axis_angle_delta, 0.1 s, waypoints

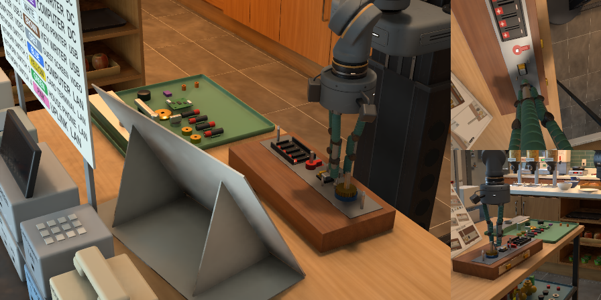R 482 394 916, 1 0 -100, -89 -46 -1, 19. Camera 1228 1229 1567, -44 -75 -49, -86 50 1

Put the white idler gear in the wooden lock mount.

position: 0.0 -0.1 -1.4; rotation: -0.53 -0.84 0.11 0.3; gripper: 0.9
